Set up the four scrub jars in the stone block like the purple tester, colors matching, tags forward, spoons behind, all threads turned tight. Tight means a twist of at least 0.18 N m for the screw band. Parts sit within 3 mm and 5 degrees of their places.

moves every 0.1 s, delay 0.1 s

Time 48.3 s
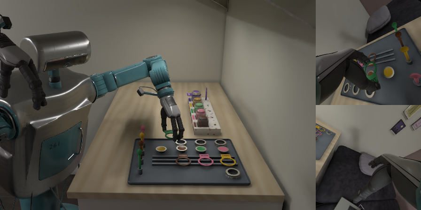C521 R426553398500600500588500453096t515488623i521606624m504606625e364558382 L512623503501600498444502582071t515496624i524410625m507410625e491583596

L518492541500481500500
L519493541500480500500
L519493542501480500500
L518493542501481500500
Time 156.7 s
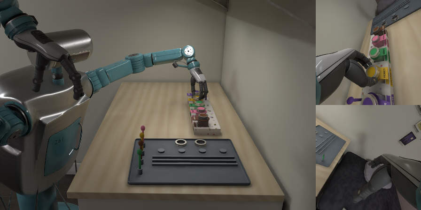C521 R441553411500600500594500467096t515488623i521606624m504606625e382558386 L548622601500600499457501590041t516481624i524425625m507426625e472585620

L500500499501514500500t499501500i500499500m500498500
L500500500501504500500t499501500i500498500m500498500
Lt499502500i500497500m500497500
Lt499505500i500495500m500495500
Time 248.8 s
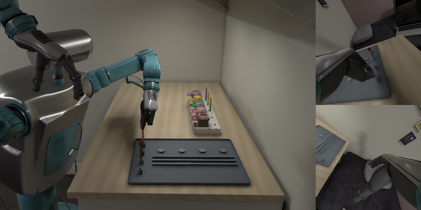C521 R441553411500600500594500467096t515488623i521606624m504606625e382558386 L484618504474596491468500595000t515464625i517450625m506456571e483576603

L504476504t501489496i501505497m500500497
L513475510500496500500e493492506
L524476518500491500500i501505497m500500497e490494512
L532480524500486500500e488498517
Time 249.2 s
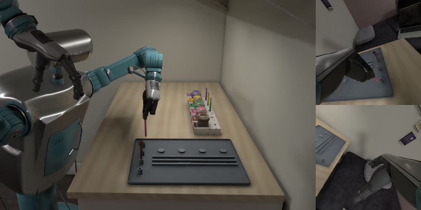C521 R441553411500600500594500467096t515488623i521606624m504606625e382558386 L490608508474596490463500593000t515464624i517450625m506456568e480573606

L536485527500482500500e488501517
L538489529500480500500t502488496i501505497m500500497e488503517
L539491529500480500500e489503515
L539493529501480500500e491501511
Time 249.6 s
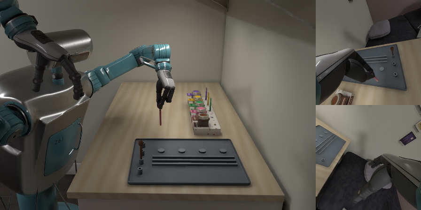C521 R441553411500600500594500467096t515488623i521606624m504606625e382558386 L505602520478596482439500579000t515464624i517450625m506456564e475574613

L538494529501481500500i501504497m500499498
L538494529500481499500
L538494529500480499500
L538494528501480500500i501508497
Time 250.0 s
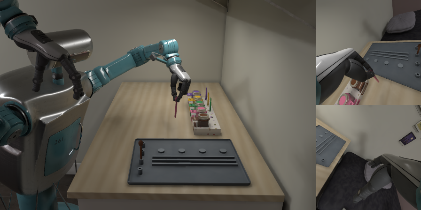C521 R441553411500600500594500467096t515488623i521606624m504606625e382558386 L522600532484596477419500558000t516461623i517446625m506455562e473575616

L538494528501480500500
L539494528500480499500e499495499
L538495528500480499500
L538497528500480500500
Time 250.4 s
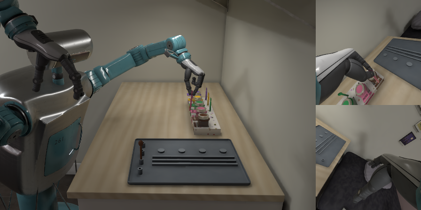C521 R441553411500600500594500467096t515488623i521606624m504606625e382558386 L538597544491596474405500533000t516460623i516446626m506455562e473574616

L538501528501480500500
L538506528501481500500
L536511527500481499500t501492497i502510496
L530521522500484499500
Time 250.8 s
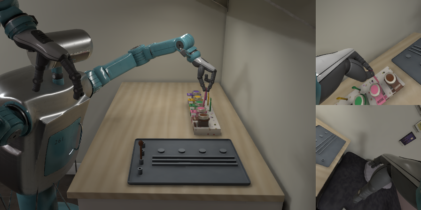C521 R441553411500600500594500467096t515488623i521606624m504606625e382558386 L554599556498596472400499505000t516461623i516446625m506455562e475574613

L523528516500488500500e502505499
L513527509501492500500
L505521504
L501515501
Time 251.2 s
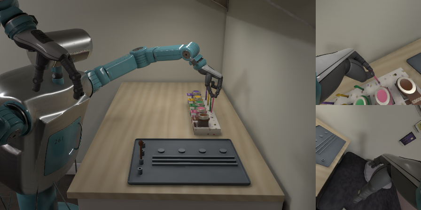C521 R441553411500600500594500467096t515488623i521606624m504606625e382558386 L561610561501596473400499492000t516461623i517447625m506455562e476576613

L500508500
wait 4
L500500500
hold
hold
L500503500501500496500
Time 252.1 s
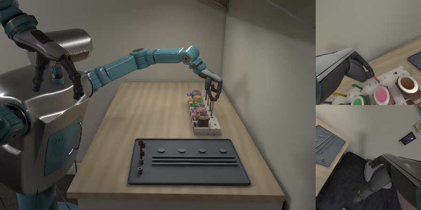C521 R441553411500600500594500467096t515488623i521606624m504606625e382558386 L561612561502596473400500492000t516461623i517447625m506455562e476577614

L500505499502501492500
L499509499501501494500
L499512500
L500513500
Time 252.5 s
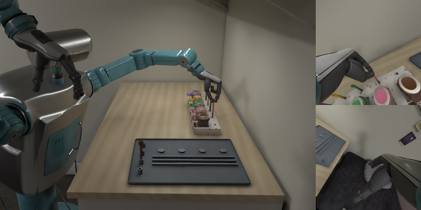C521 R441553411500600500594500467096t515488623i521606624m504606625e382558386 L561615561509596474400507493000t516461623i517447625m506455562e474580616

L500512500
L500510500
L500507500
hold
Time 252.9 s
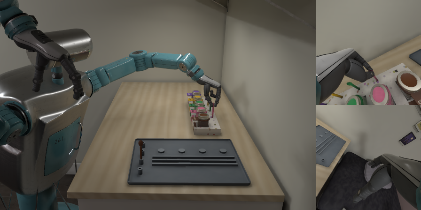C521 R441553411500600500594500467096t515488623i521606624m504606625e382558386 L561619561508596474400507493000t516461623i517447625m506455562e474581616

hold
Lt501494498i501507497
Lt500498499i500502499
Lt500501500i500499500
Lt500501500i500499500
Lt500502500i500498500
Lt500503500i500498500
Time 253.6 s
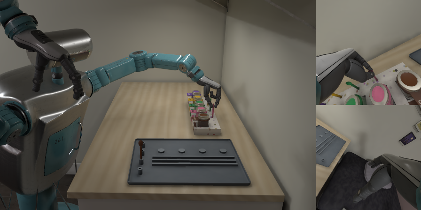C521 R441553411500600500594500467096t515488623i521606624m504606625e382558386 L561620561508596474400507493000t515462623i517445625m506455562e474581616

Lt500504500i499496500
Li499495500m500500502
Lm500501505
Lt500502501i499497500m500501508
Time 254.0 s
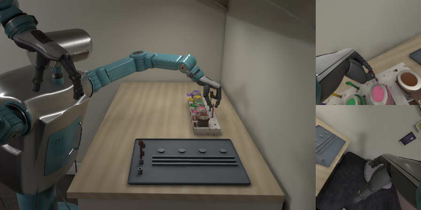C521 R441553411500600500594500467096t515488623i521606624m504606625e382558386 L561620561508596474400507493003t515466623i516441625m506455563e474581616

Lm500501505
hold
Lm500500502
hold
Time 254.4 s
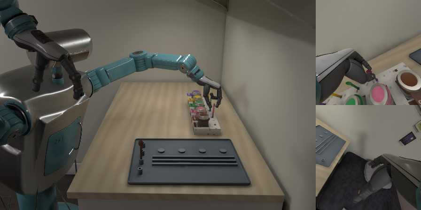C521 R441553411500600500594500467096t515488623i521606624m504606625e382558386 L561620561508596474400507493006t515468624i515438625m506457571e474581616

Lm500500502
L500500500501500500500m500500502
L501499500506499501500m500500502
L502499500511499503500m500500502
L502499500514499505500m500500502
Re500501500 L502499500515499506500e512485479
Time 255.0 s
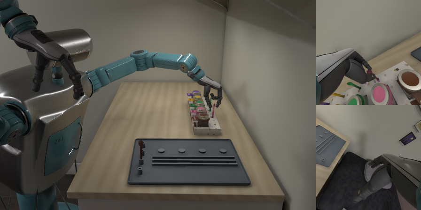C521 R441553411500600500594500467096t515488623i521606624m504606625e382558386 L561620561506599485400505493006t515468624i515438625m506457573e478578612

L502498500512499504500
L502498500508499502500
hold
hold
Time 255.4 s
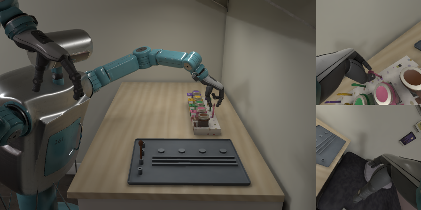C521 R441553411500600500594500467096t515488623i521606624m504606625e382558386 L562619562500600500400500492006t515468624i515438625m506457574e480575607

hold
Lt500495500i500504500
hold
Lt500495500i501504500
Lt500495500i501505500
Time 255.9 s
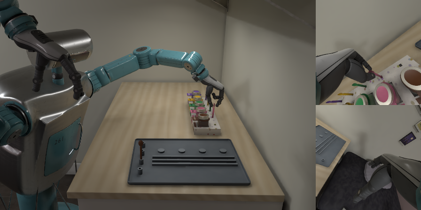C521 R441553411500600500594500467096t515488623i521606624m504606625e382558386 L562619562501600500400500492000t515464625i516442625m506457574e480575607

Lt500495500
Lt500495500i500505500
Lt500498499i500502499
Lt501495498i501506498m500500499
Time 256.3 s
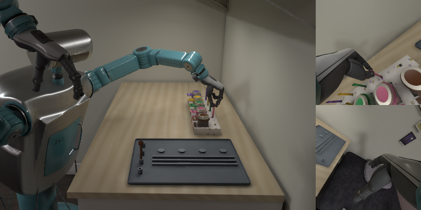C521 R441553411500600500594500467096t515488623i521606624m504606625e382558386 L562619562501600500400501492000t515461625i516444626m506457574e480575607

Lt501491496i502509496m500500497
Lt501490496i502510496
Lt501489496i502510496m500500497
Lm500500497
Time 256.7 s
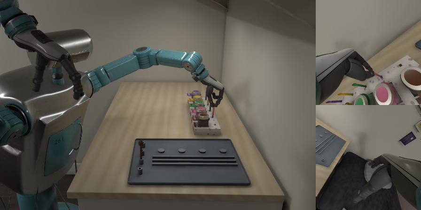C521 R441553411500600500594500467096t515488623i521606624m504606625e382558386 L562619562500600500400500492000t515460624i517446625m506457571e480575607

Lt501490497m500500497
Lm500500497
hold
L499500499501500499500m500500497
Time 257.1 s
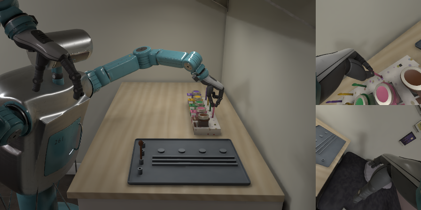C521 R441553411500600500594500467096t515488623i521606624m504606625e382558386 L562619562501600500400500492000t515460624i517446625m506457567e480575607

L497500498503501497500
L496501497503501495500m500500497
L496501498502501496500
L498501499502500498500
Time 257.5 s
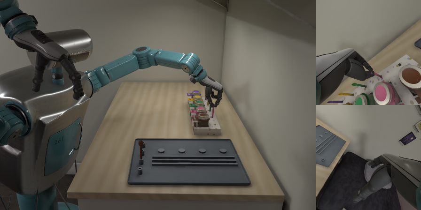C521 R441553411500600500594500467096t515488623i521606624m504606625e382558386 L561619561506600503400506493000t515460624i517446625m507457564e480575608

L500501499501500499500m500499499
L500501499
hold
hold
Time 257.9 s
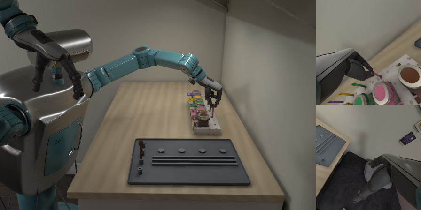C521 R441553411500600500594500467096t515488623i521606624m504606625e382558386 L561619561507600504400507493000t515460624i517446625m507456563e480575608

Lt501495498i500505498
Lt499500500i500501500
Lt500501500i500499500
Lt500502500i500498500
Lt500502500i500498500
L500500500t500503500i500497500
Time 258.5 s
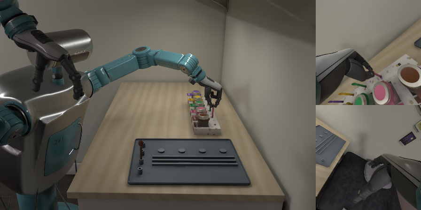C521 R441553411500600500594500467096t515488623i521606624m504606625e382558386 L561619561507600504400507493000t515462624i517443625m507456563e480575608

Lt500506500i499495500m500500502
Lm500501507
hold
Li499499500m500500503
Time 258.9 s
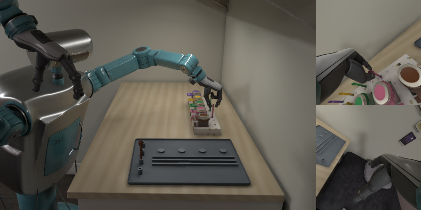C521 R441553411500600500594500467096t515488623i521606624m504606625e382558386 L561619561507600504400507493005t515468624i516439625m507457569e480575608

Lm500500502
Lm500500502
hold
Lm500500502
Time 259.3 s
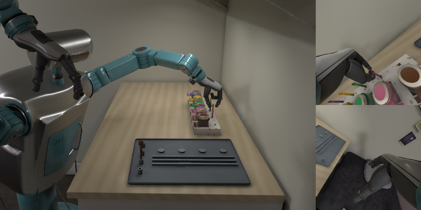C521 R441553411500600500594500467096t515488623i521606624m504606625e382558386 L561619561507600504400507493006t515468624i516438625m507457571e480575608

Lm500500502
Lm500500502
Lm500500502
hold
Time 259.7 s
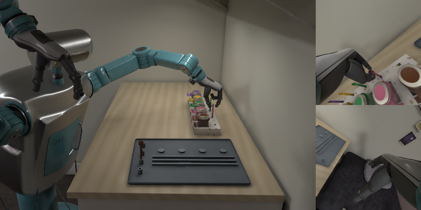C521 R441553411500600500594500467096t515488623i521606624m504606625e382558386 L561619561507600504400507493006t515468624i516438625m507457573e480575608

L500497500t500502500i500498500
L500491500
L499484499
L496480496
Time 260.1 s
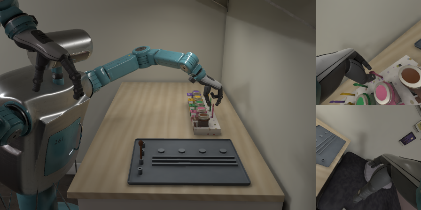C521 R441553411500600500594500467096t515488623i521606624m504606625e382558386 L560616561507600504400507493008t515470624i516437625m507457574e479574608

L491480490500502500500
L481484479500505501500e497489498
L472489469500508501500e497491499
L467493463500513501500e498494499
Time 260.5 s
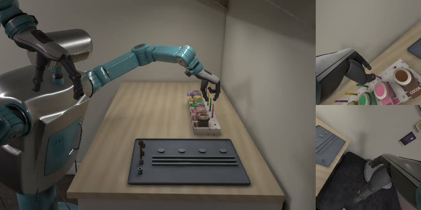C521 R441553411500600500594500467096t515488623i521606624m504606625e382558386 L553609552507600504400507500008t515470624i516437625m507457574e478570607

L464497461500516501500e498494499
L464498459499517501500
L463498459499517502500
L463500460500517502500
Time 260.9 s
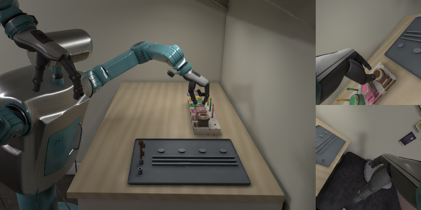C521 R441553411500600500594500467096t515488623i521606624m504606625e382558386 L538608535506600502403505523008t515470624i516437625m507457574e478568606

L463501459500517502500e503493491
L464501459499517502500e504492488
L464500459499517502500e505492485
L463501459500517501500e506491481
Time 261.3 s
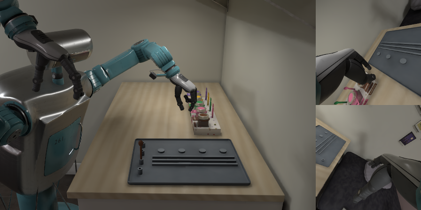C521 R441553411500600500594500467096t515488623i521606624m504606625e382558386 L522608518504600500412503547008t515470624i516437625m507457574e480565600

L463500459500517501500
L463500459500517502500
L464501460500517502500
L464501460500517502500e506492472
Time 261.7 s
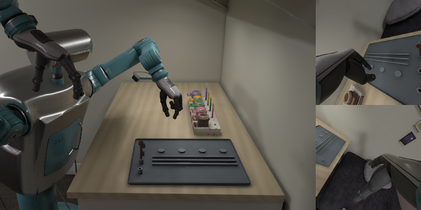C521 R441553411500600500594500467096t515488623i521606624m504606625e382558386 L507608500502600500426502567008t515470624i516437625m507457574e484562590

L464501460500516501500e506493470
L464501459500516501500e505493467
L465503461500515502500e505496466
L468505465500512501500e503496469
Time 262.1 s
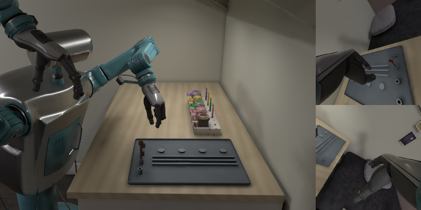C521 R441553411500600500594500467096t515488623i521606624m504606625e382558386 L492609483501600500443500582008t515470624i516437625m507457574e486559576

L474507471499508501500e501497471
L483509481e501500480
L491510490500501500500
L497508496
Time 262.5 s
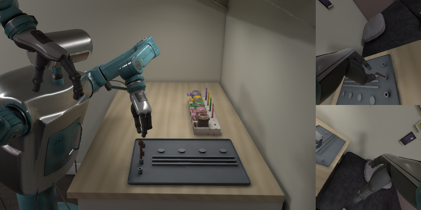C521 R441553411500600500594500467096t515488623i521606624m504606625e382558386 L484612474500600500450500586008t515470624i516437625m507457574e487558567

L499504499
L500502500
hold
hold
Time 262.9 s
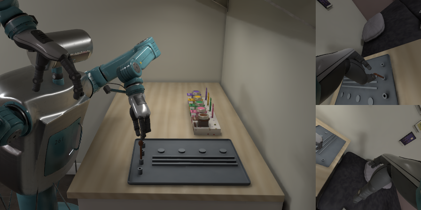C521 R441553411500600500594500467096t515488623i521606624m504606625e382558386 L484614474500600500450500586008t515470624i516437625m507457574e487559566

L501505500
L501511500
L500515500
L500514500t500497500i500502500
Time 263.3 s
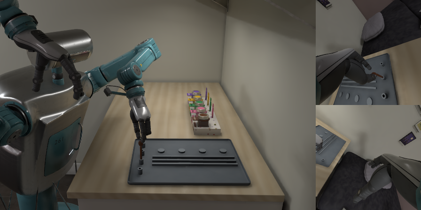C521 R441553411500600500594500467096t515488623i521606624m504606625e382558386 L484617474500600500450500586008t515470624i516437625m507457574e488560566

L500510500t500495500i500504500
L500506500t500495500i500504500
L500503500t500495500i500505500
Lt500496500i500505500
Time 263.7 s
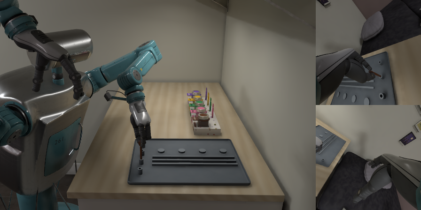C521 R441553411500600500594500467096t515488623i521606624m504606625e382558386 L484620474500600500450500586001t515465624i516441625m507457574e488562566

Lt500496500i500505500
L500500500t500496500i501505500
Lt500496500i501505500
Lt500498499i500503499
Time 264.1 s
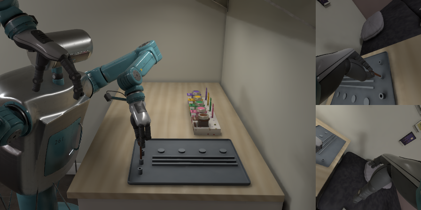C521 R441553411500600500594500467096t515488623i521606624m504606625e382558386 L484620474500600500450500586000t515462625i516445626m507457574e488562566

Lt501494498i501507497m500500498
Lt501490496i502510495m500500497
L500500500t501488495m500500497
L500494500t501486495i501508496m500500497
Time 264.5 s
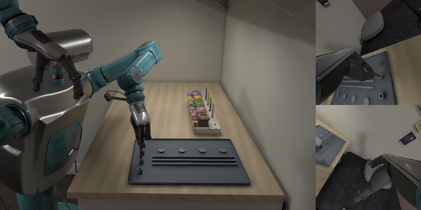C521 R441553411500600500594500467096t515488623i521606624m504606625e382558386 L484620474500600500450500586000t515461624i517447626m507457572e488562566

L500487500t501487496i501511496m500500497
L501482501t501489497i502513496m500500497
L503481503e495490507
L511483510500498500500m500500497
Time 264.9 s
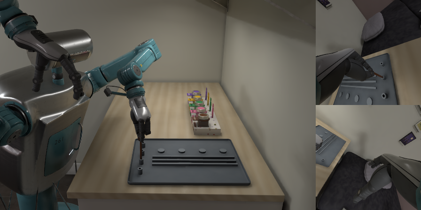C521 R441553411500600500594500467096t515488623i521606624m504606625e382558386 L484614474500600500450500586000t515460624i516446626m507457568e487559567

L519485517500496500500
L529487525500491500500m500500497
L536488530500487500500
L539489534500484500500m500499498
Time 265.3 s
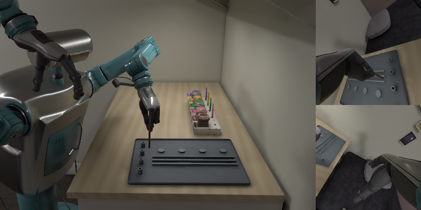C521 R441553411500600500594500467096t515488623i521606624m504606625e382558386 L495608484500600500440500580000t515460624i516446626m507457565e486559577

L540490535500483500500e494500526
L540491534500482500500e493498522
L540491534500482500500m500499499
L541490535501482500500
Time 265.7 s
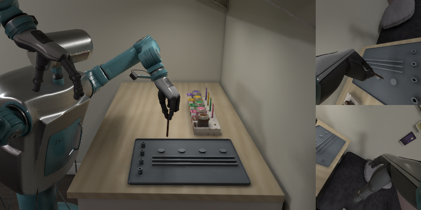C521 R441553411500600500594500467096t515488623i521606624m504606625e382558386 L512604499500600499421500562000t515460624i516446626m507455564e484560587

L541491535501482500500
L540491534501482500500
L540491534500482499500e496500510
L540492534500482499500e497499506
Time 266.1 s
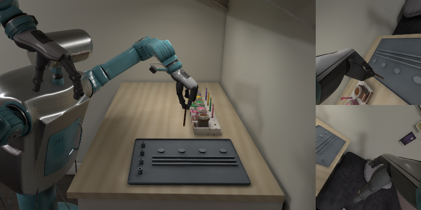C521 R441553411500600500594500467096t515488623i521606624m504606625e382558386 L529600514499600500408499539000t515460624i516446626m507455563e482561592

L541492535500482500500e498499503
L541494535501482500500
L541497534501482499500
L539503534501482499500
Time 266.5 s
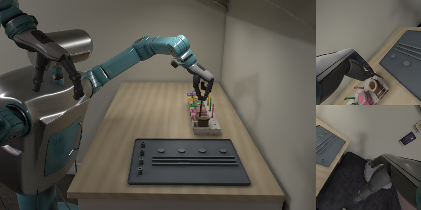C521 R441553411500600500594500467096t515488623i521606624m504606625e382558386 L546598529499600500401499514000t515460624i516446626m507455563e482561593

L537511532500483500500
L530521526500487500500
L521527518500491499500e505508499
L512525509500495499500
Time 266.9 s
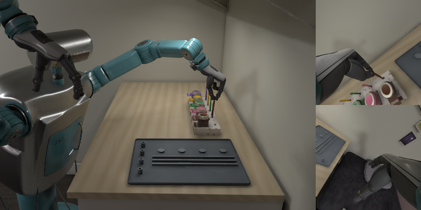C521 R441553411500600500594500467096t515488623i521606624m504606625e382558386 L559605540499600500400499494000t515460624i516446626m507455563e485565592

L504520503
L501513500
L500507500
hold
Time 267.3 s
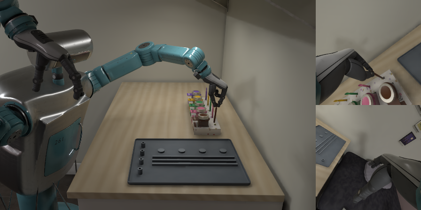C521 R441553411500600500594500467096t515488623i521606624m504606625e382558386 L560611541500600500400500492000t515460624i516446626m507455563e485567593

hold
Lt503489497
L500500500
hold
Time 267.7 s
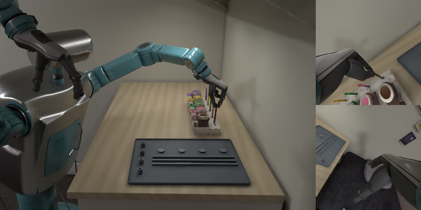C521 R441553411500600500594500467096t515488623i521606624m504606625e382558386 L560612541500600500400500492000t516460625i516446626m507455563e485568593

hold
L500503500501499497500
L499507499502499495500
L499510499501500496500
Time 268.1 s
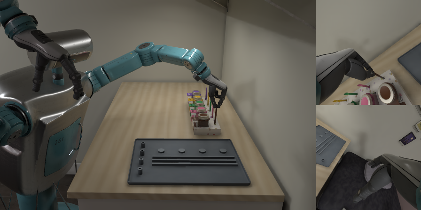C521 R441553411500600500594500467096t515488623i521606624m504606625e382558386 L560613541503600501400503491000t516460625i516446626m507455563e485568593

L500511500
L500512500
L500512500
L500509500
